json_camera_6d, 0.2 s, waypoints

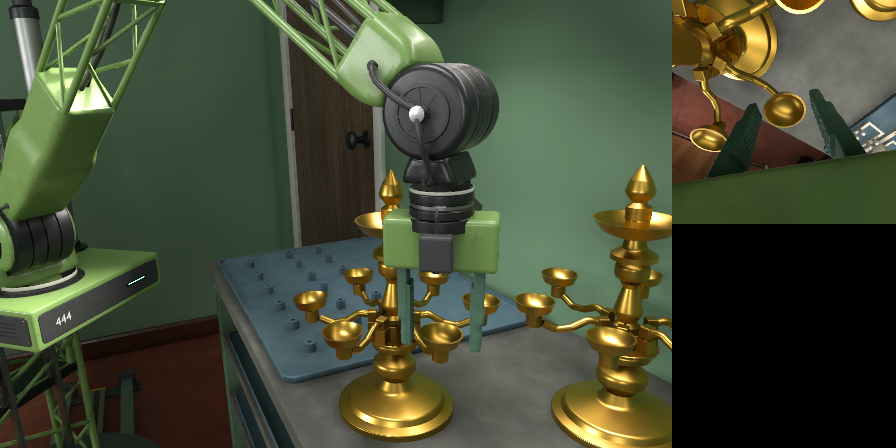R 113 125 556, 5 97 26, 95 3 -31, 60. Base. Camera 1170, -5 -97 -25
{"arm": {"position": [0.113, 0.125, 0.556], "rotation": [0.310, -0.258, 0.915, 0.949, 0.035, -0.312], "gripper": 0.060}, "base": [0.000, 0.000, 0.000]}

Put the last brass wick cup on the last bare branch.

{"arm": {"position": [0.112, 0.118, 0.555], "rotation": [0.310, -0.258, 0.915, 0.950, 0.036, -0.312], "gripper": 0.060}, "base": [0.000, 0.000, -0.001]}
